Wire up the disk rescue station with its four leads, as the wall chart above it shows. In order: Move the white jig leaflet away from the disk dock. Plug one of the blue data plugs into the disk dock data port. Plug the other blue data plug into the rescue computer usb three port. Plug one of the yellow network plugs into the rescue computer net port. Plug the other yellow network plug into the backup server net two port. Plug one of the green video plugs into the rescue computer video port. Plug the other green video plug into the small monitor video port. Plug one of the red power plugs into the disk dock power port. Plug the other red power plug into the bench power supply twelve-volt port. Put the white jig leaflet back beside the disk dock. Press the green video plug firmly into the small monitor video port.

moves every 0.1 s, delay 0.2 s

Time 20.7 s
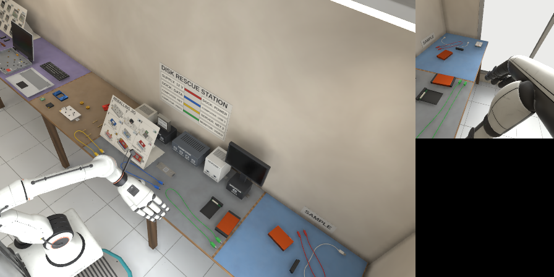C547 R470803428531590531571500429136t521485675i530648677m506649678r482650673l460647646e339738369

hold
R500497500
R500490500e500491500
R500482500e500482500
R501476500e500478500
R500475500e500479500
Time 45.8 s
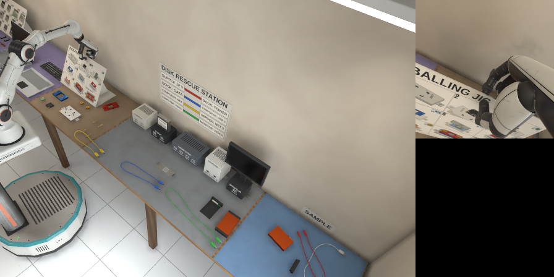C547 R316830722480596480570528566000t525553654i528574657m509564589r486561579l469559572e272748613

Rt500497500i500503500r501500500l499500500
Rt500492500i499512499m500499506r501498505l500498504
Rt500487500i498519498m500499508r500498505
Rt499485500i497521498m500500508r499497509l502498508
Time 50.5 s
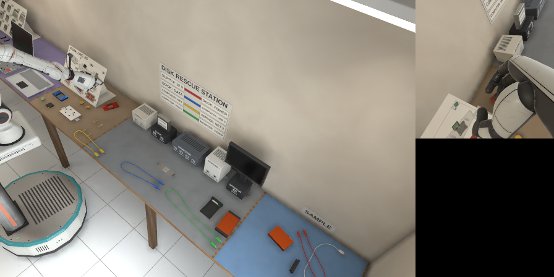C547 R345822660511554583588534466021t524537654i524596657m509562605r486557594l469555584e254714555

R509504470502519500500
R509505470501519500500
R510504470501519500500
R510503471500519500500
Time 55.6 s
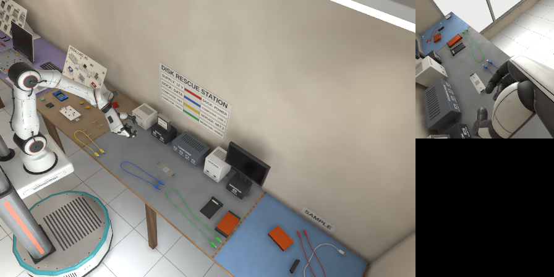C547 R431835559573563528509531405021t524537654i524596657m509562605r486557594l469555584e325717520

R520529459494507512500
R519529460493507511500
R519529460493508511500
R520529460493508512500
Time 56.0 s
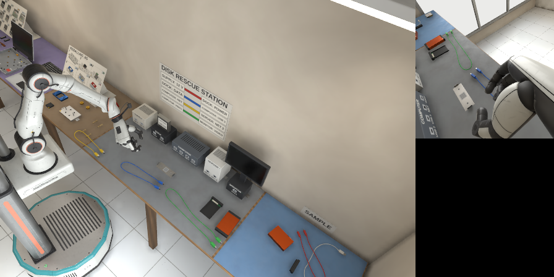C547 R439848541562577514495522403021t524537654i524596657m509562605r486557594l469555584e338721524

R521529459493507512500
R521530460493507512500
R520529461494507511500
R518526465494506510500
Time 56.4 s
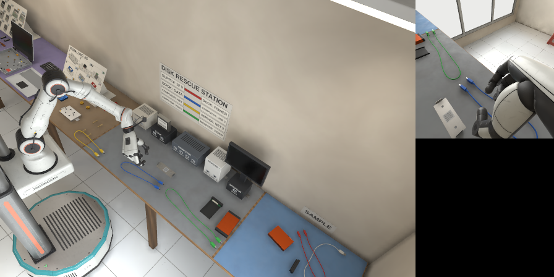C547 R448862523548588500482510402021t524537654i524596657m509562605r486557594l469555584e355730526

R512518474495504507500
R507511484497503504500
R502504493
R500500498
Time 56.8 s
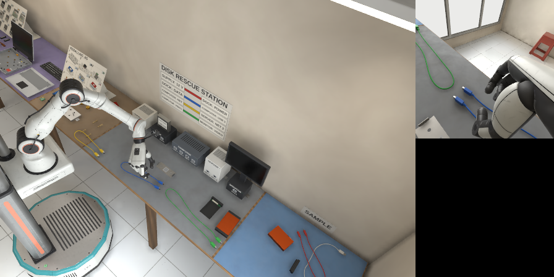C547 R453872511536593491474501403021t524537654i524596657m509562605r486557594l469555584e367739525

hold
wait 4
R498499500
hold
hold
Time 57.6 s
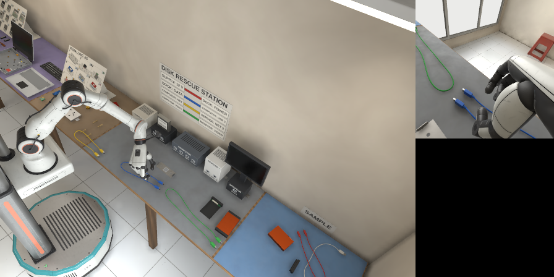C547 R454872511536593490474500404021t524537654i524596657m509562605r486557594l469555584e367740525

hold
R504504499
R510509497
R518517495500499500500
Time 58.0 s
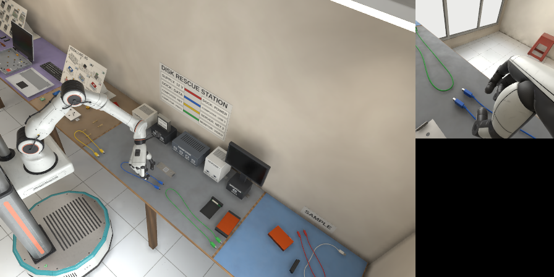C547 R454872511536593490474500403021t524537654i524596657m509562605r486557594l469555584e367740525

R523522495500498500500
R525524495500498500500
R523522495500498499500
R514518496
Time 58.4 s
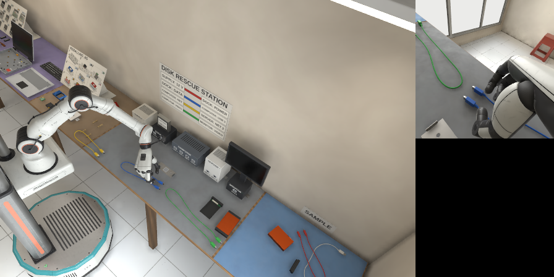C547 R464882509535593491476500403021t524537654i524596657m509562605r486557594l469555584e376750526

R505513499
R503506504
R504503510
R507503516
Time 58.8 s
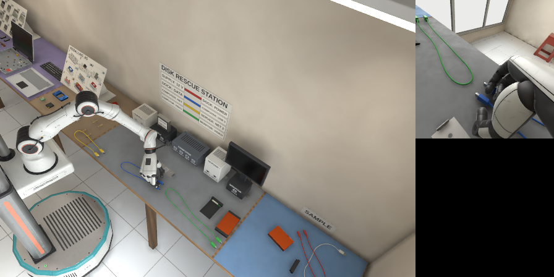C547 R468887509536593491477499403020t524537654i524595656m509562605r486557594l469555584e380755526

R509501521
R508501524
R506498523
R503497514
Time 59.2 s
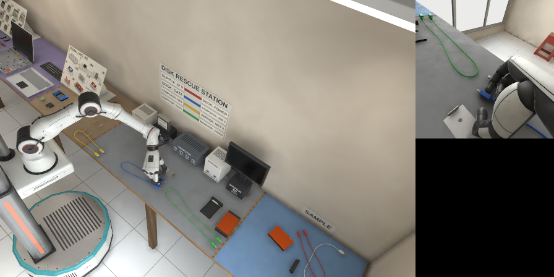C547 R472888517536593491477500403021t524537654i524596657m509562605r486557594l469555584e381760530

R501495505
R499494498
R498493496
hold
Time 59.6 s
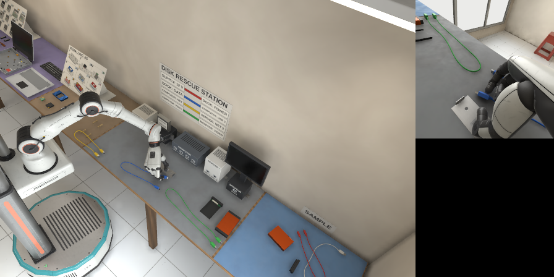C547 R473887521537593491477500403021t524537654i524596657m509562605r486557594l469555584e381760532

R499498499
hold
hold
R499499497502497500500t501505500i501494500
R499499495504494500500t501511500i502489500
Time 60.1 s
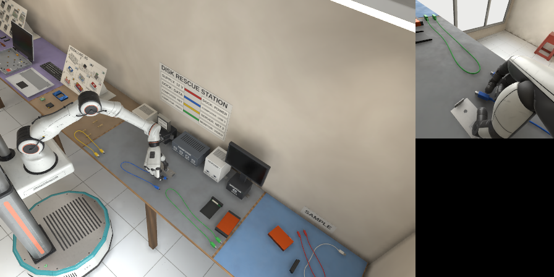C547 R473886520537593491477500403021t524537654i524596657m509562605r486557594l469555584e380759531

R499498494505493500500t500511500i501489500
R498498494506492500500t500500499i500498498
R498498492507490499500t501507496i501491495m500500497r500501497l501501497
R498498491508488499500t500497500i500498500m500500501r500501500l501500500
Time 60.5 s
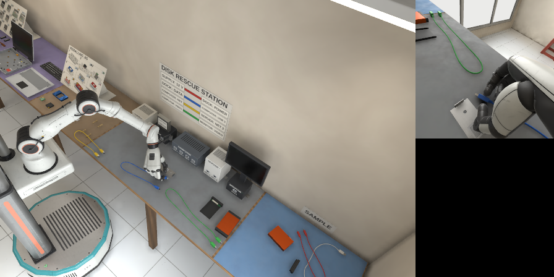C547 R473886519537593500485506401005t524548655i525586657m509562605r486557594l469555584e378754527

R498499489510487499500t500501501i500499502m500500501r500500501
R498499489510487499500t500502500i500498500m500500501r500500501
R498499490509488500500t501515494i502487494m500500496r500501496l500501497
R499499492508489500500t503523489i504479488m500500495r500500496l501500496
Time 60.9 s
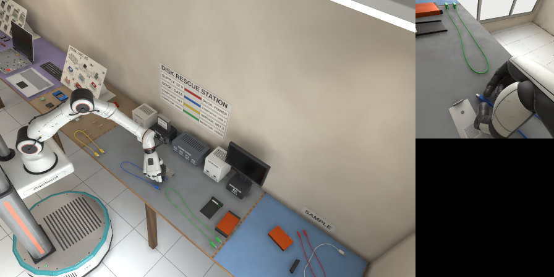C547 R473886516536591519503519402004t524547654i526583656m509562605r486557594l470555584e375746518

R499502493505493499500t500496503i499505503m500500502r500500501l500500501
R498505495503497499500m500500503
R498505498501499500500i498510505m500500503
Rm500500501l500500501
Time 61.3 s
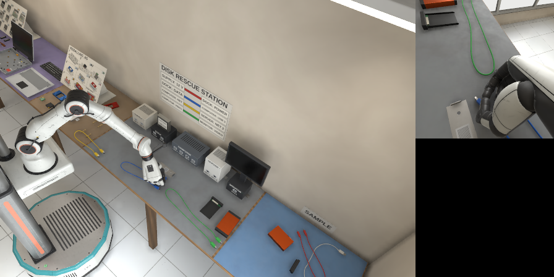C547 R472887513532589532516528406000t525555652i527578654m509561603r486557592l470556583e374744513

Rt499496502r499500501
Rt498495503
R499501500r500500501
R497499495
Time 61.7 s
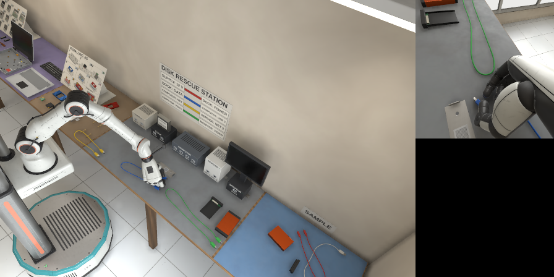C547 R472887513532589533517529406000t526552653i526584657m509561605r486557593l470556584e374744513

R495498491t498495503
R495500490t498497502
R496504492t500501500m500501501
R500504499t501502499
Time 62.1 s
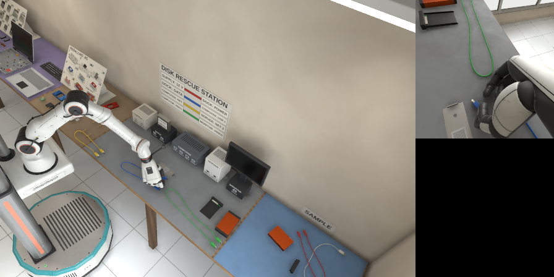C547 R471887511532589533517529406005t524547656i526585657m509561605r486557594l470556585e374743511

R503503507t501502499
R504499511
R502498512t500501500
R502500510500499500500
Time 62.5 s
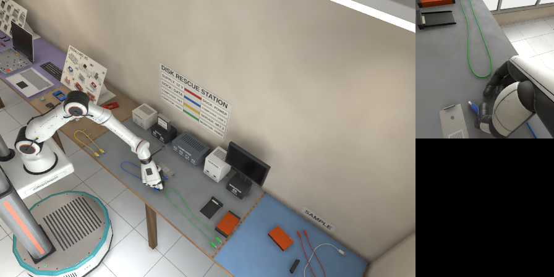C547 R472888511532589533517529406002t524550654i526585657m509562606r486557594l470556585e374744512

R502501508500498500500
R502501506500497500500
R501501505500497500500
R500502503
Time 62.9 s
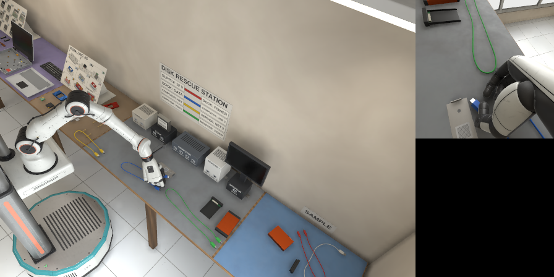C547 R473888515531589534519529406002t524550655i526585657m509562606r486557594l470556585e375745514

R500501501500499499500
R500500500t500499500
R499498501500499500500
R500498506500496500500
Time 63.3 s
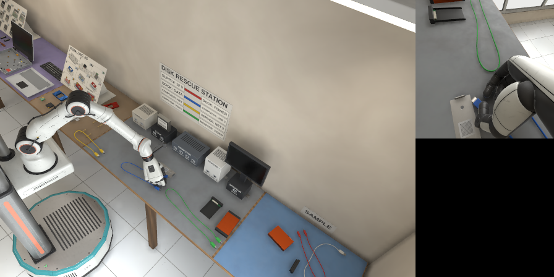C547 R473889517531589534521529407002t524550654i526585657m509562606r486557594l470556585e375745514

R501498510500494500500
R501499509500494500500
R500500508499496499500
R499501507494497498500
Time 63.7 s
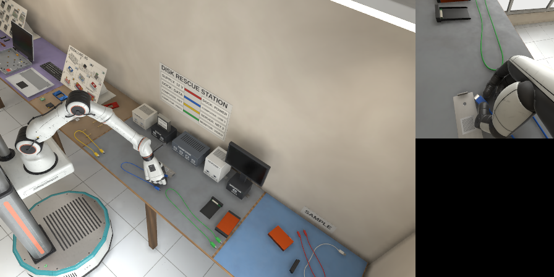C547 R474888520528589536527529408003t524549654i526585657m509562606r486557594l470556585e375745515

R498502506488498496500
R498503505484499495500t500500501
R498505504484499495500t500500501i500498499
R499507503488500495500t499502500i500495498m500500498r500500498l501500498
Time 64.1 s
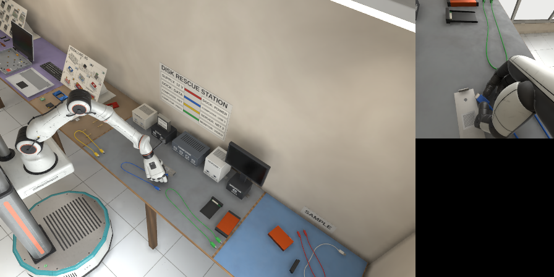C547 R474889522530592527532516407003t525550653i526586657m509562606r486557594l470556585e375747520

R499509502493500497500m500500496r500501496l501500497
R499508501497500499500t499501501m500500496
R499507500t499500502i501494497m500500496r500501497l500501498
Rt499500502i501493497r500501497l500501498
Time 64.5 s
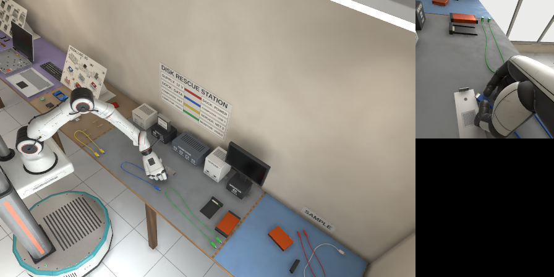C547 R474889522535593513533500406000t526553650i525586657m509562603r486557591l470556582e376749524

Rm500500498
Rt499501503i502493497m500500498l500500498
R499502500t499501502m500500498r499500498
R499499500i501492496m500500498l500500498
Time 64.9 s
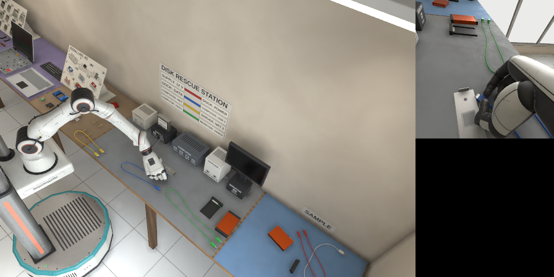C547 R474889521536593513533500406000t526555650i525585657m509562599r486558588l470557580e376749524

R499499502t499502501i501493497m500500498r500501498
R498500503t499503500i501493497m500500496r500501497l501501497
R498502503t499501501i501495499m500500496r500501496l501501497
R499505501i500497500m500500496r500501496l501501497
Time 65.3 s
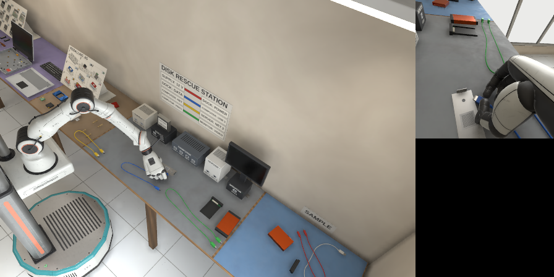C547 R474889522535593513533500406000t526557651i526580655m509562596r486559586l469557578e376749525

R499506501t499498502i500499500m500501497r500501497l500501497
R499507500t499496503i500499500l500501499
R499507500t498495504i500499500m500500501r500500501l500500501
Ri499500500m500499504r500499503l501499503
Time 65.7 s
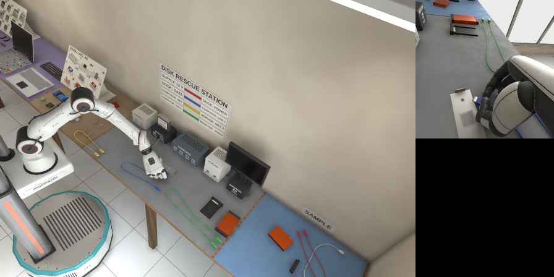C547 R474889522536593513534500406000t526559650i526580656m509563591r486560581l469559573e376749525

Rm500499505r500499504l501498504
Rt498494504m500500505r500499504l501498504
Rt498497504i500498499m500500505r500499504l501499503
Rl500500502
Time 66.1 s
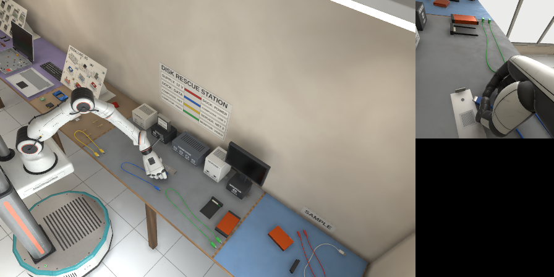C547 R474889522536593513534500406000t526559650i526580656m509562596r486558586l470557578e376749525

Rr500500502l500500502
Ri501497499m500500501
Rt499498503
Ri501496498
Rt499499503i501495498
Rr499500499l501500499
Rt499500502i501494497m500500499
R500500500500500500500t499501502
Ri501493497r500500499
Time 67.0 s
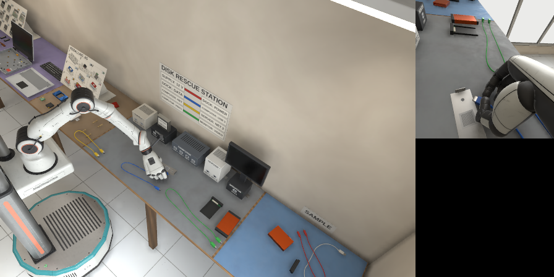C547 R474889522536593513534500406000t527559650i527580656m509562600r486558588l470556580e376749525

Rt499502501i501493497l500500499
Rt499503500i501492497m500500499
R499501500t499504499i501492496
R499499500t499505499i501491495r500501499
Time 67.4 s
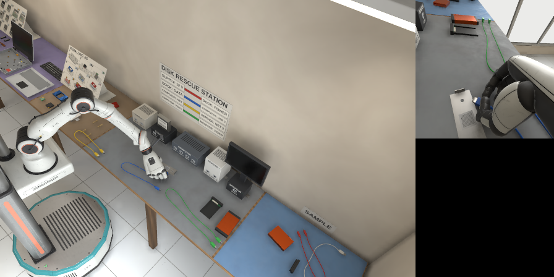C547 R474889522535593513534500406000t526560651i527578656m509562599r486558588l470556579e376749525

Rt500505499i502490495m500501499l501501499
Rt500506498i502490495
Rr500500499
R499499500i502490494m500500499
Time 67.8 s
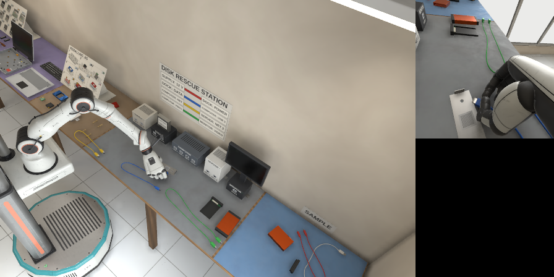C547 R474889522535593513534500406000t526561651i527577656m510562597r486559587l470557578e376749525

Rt500507497r500500499l500500499
Rt501507496i502489493
Rr500500499
Rt500507495m500500499
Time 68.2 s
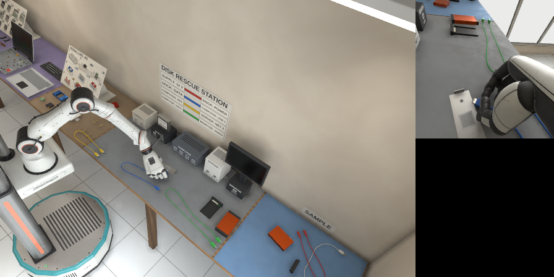C547 R474889523535593513534500406000t526561652i528576656m510562596r486559586l469557578e376749525

Rt500501497i501495495m499500501r500500501l501500501
Rt499487503i499509500m499499505r500500503l501499503
Rt498476505i497522502m500500508l501499506
Rt498476505i497522503m500500508r500500503l500499506
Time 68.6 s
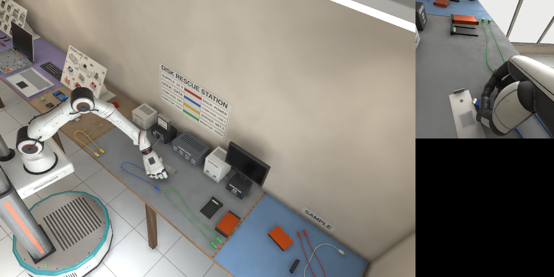C547 R474889523535593513534500406000t526559650i528576654m509562597r486558586l470557578e376749525

Rt498482503i497512501r500500503l500499503
Rt498490501r500500503l500500502
Rt499500500i499500500r500500503
Rt500504499i500499500r500499502
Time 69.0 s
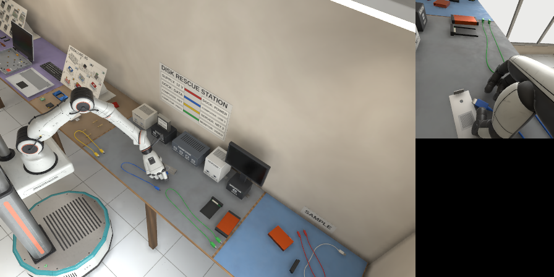C547 R474889523535593513534500406026t524533656i524598657m509562606r486558591l469555584e376749525

Rr500499502
hold
Ri500499500
hold
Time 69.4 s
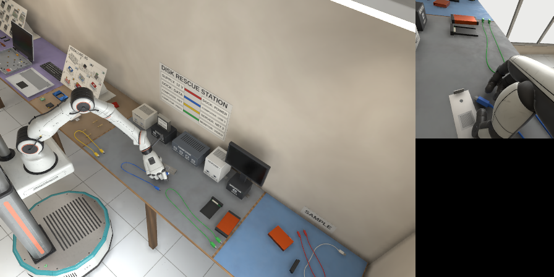C547 R474889523536593513534500406023t523535655i524597657m509562606r486557593l469556585e376749525

R499502500t501501500
R498505500
R498502500t500501500
R498495500
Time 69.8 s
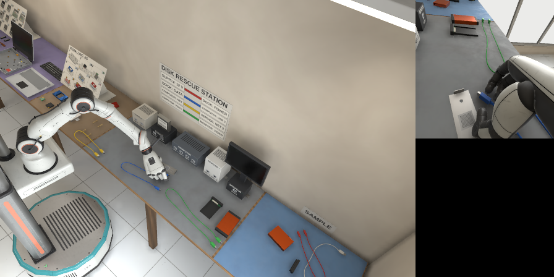C547 R474889523535593513534500406022t524536654i524597657m509562606r486557594l469556585e376750525

R499489500
R499487500
R499488499
R499491499
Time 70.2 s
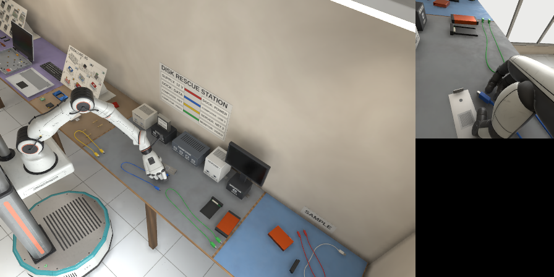C547 R474887523536592513534500406021t524537654i524597657m509562606r486557594l469556585e375747524

R500494500
hold
R499499500
hold
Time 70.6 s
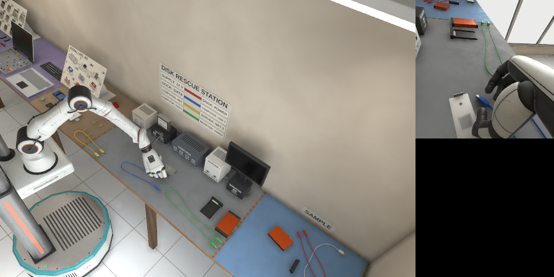C547 R474884523536593513534500406021t524537654i524597657m509562606r486557594l469556585e374746524

Rt500501500i500498500
R499499500498502500500t501507500i501492500
R499500500496504500500t500511500i501488500
R499500501493507499500t500510500i500495500
R498500501491509498500t500506500i500495500
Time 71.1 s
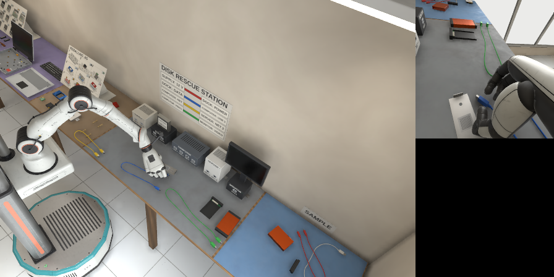C547 R474884522536593509531497405011t524543655i525589657m509562606r486557594l469556585e374747525

R498501502490511498500t501498498i501495497m500500498r500500499l501500499
R499502502489512498500t500494500i500498500m500500499r499500500l501500500
R499503502488512498500t500500501i500499500
R499503502489511498500t501507498i501494498r500500499l500500499
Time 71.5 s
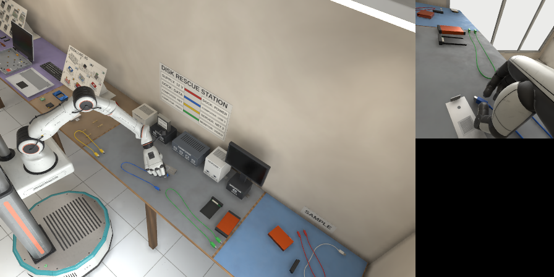C547 R474885522539592490515483403006t525545654i526584656m509562604r486557593l470556585e377755533

R499504501493508499500t500502500i500499500m500500501r500500501l500499500
R499507500496504499500t500503499i500497499r501500500
R499505499t499500501i499503501r500500501
R499502500499501500500
